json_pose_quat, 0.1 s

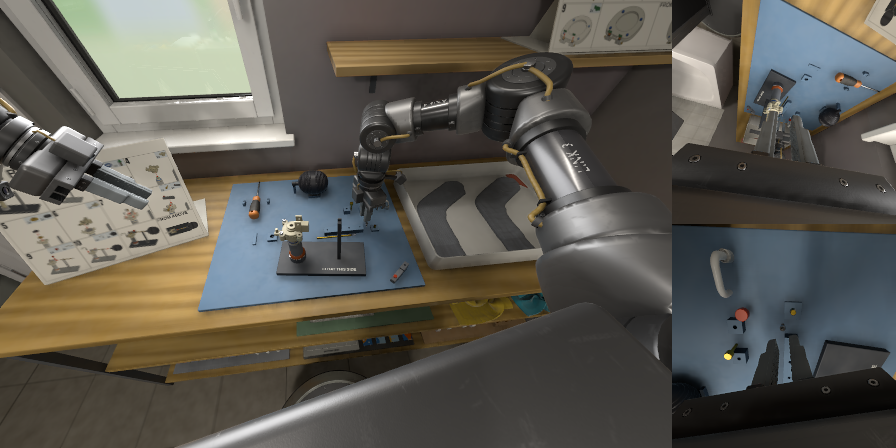R 552 -239 890, 0 0 -100, -100 -10 0, 15. L 505 233 1127, 0 -56 -83, 100 0 0, 18. Base. Head -16 50. Camera 125 -21 1400, 62 -18 -76, -28 -96 0
{"right": {"position": [0.552, -0.239, 0.890], "rotation": [0.001, 0.741, -0.672, 0.001], "gripper": 0.015}, "left": {"position": [0.505, 0.233, 1.127], "rotation": [0.208, 0.675, 0.676, -0.208], "gripper": 0.018}, "base": [0.000, 0.000, 0.000], "head": [-0.280, 0.865]}

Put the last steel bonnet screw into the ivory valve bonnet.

{"right": {"position": [0.552, -0.240, 0.886], "rotation": [0.001, 0.741, -0.671, 0.001]}}
